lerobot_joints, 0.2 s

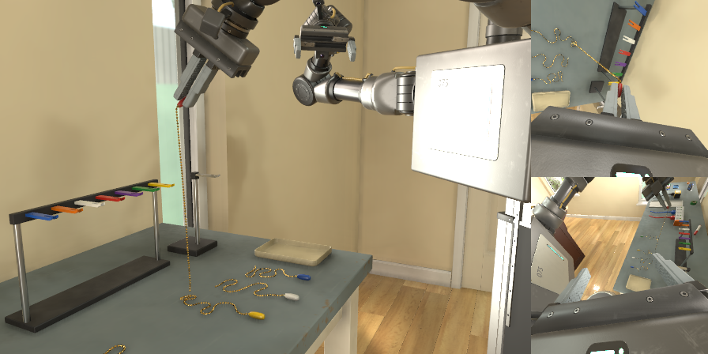R joints 89 67 -22 140 -61 36 -57, 341 -202 423, 26 85 -45, 96 -27 6, 110. L joints 114 21 -87 79 -70 7 30, 672 77 333, 46 -40 -79, 66 -44 61, 8. Torso joints 699. Camera 724 793 333, -23 -96 -18, -97 24 -1
{"right_j1.pos": 88.6, "right_j2.pos": 67.3, "right_j3.pos": -22.1, "right_j4.pos": 139.7, "right_j5.pos": -60.6, "right_j6.pos": 35.8, "right_j7.pos": -57.4, "right_grip.pos": 100, "left_j1.pos": 114.4, "left_j2.pos": 20.9, "left_j3.pos": -87.5, "left_j4.pos": 79.1, "left_j5.pos": -69.5, "left_j6.pos": 7.2, "left_j7.pos": 29.7, "left_grip.pos": 8, "t1.pos": 699.1}

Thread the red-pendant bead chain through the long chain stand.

{"right_j1.pos": 88.6, "right_j2.pos": 67.3, "right_j3.pos": -22.1, "right_j4.pos": 139.7, "right_j5.pos": -60.6, "right_j6.pos": 35.8, "right_j7.pos": -57.4, "right_grip.pos": 100, "left_j1.pos": 113.1, "left_j2.pos": 17.6, "left_j3.pos": -86.7, "left_j4.pos": 73.7, "left_j5.pos": -69.8, "left_j6.pos": 6.4, "left_j7.pos": 36.5, "left_grip.pos": 0, "t1.pos": 699.1}
